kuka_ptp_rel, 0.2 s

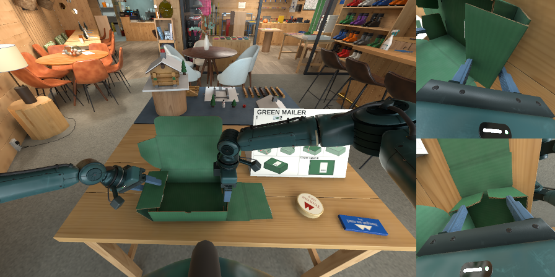R joints 91 20 -114 92 89 -66 -17, 454 -69 92, 1 -1 -100, -100 2 -1, 88. L joints 74 62 -104 104 94 -28 37, 469 203 82, 32 -54 -78, 2 82 -57, 59. Torso joints 450. Base. Head -1 39. Camera 112 -1 590, 78 -1 -63, -2 -100 0

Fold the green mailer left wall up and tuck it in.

R: GRIP(90.0)
L: PTP_REL {A1 2.55, A2 -4.49, A3 -2.04, A4 3.13, A5 -20.57, A6 -5.43, A7 20.74}
L: GRIP(54.7)
